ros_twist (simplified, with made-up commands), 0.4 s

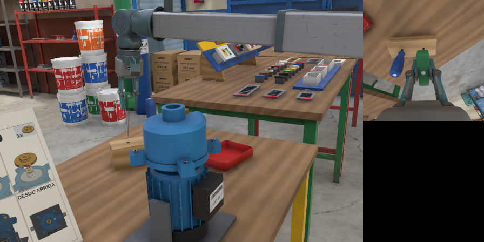R 1123 -64 196, 12 2 -99, 62 78 9, 20. Base. Camera 490 680 451, 50 -81 -31, -86 -51 -5

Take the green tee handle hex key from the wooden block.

twist: {linear: {x: 0.007, y: -0.001, z: -0.051}, angular: {x: 0.00, y: 0.00, z: 0.00}}
gripper: {position: 0.011}
cmd_vel: {linear: {x: 0.000, y: 0.000}, angular: {z: 0.000}}
